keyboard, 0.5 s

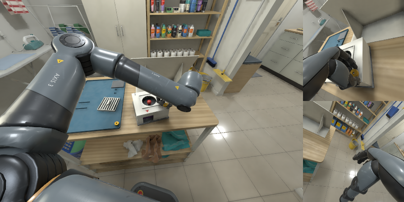R 488 140 133, 0 100 1, 25 -1 97, 96, tips 17 -13 122, 29 106 123, 6 107 125, -18 107 121. L 76 403 374, 1 100 0, 69 -1 -72, 21, tips 17 -27 124, 25 -65 125, 6 -65 124, -13 -40 66. Base. Head 15 45. Camera 511, 0 71 70, 100 0 0

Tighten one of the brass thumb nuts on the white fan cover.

L> f1 s1 q5 x21 thumb 3 -29 -12 index -1 13 -6 middle 0 12 -6 ring 0 -1 -5
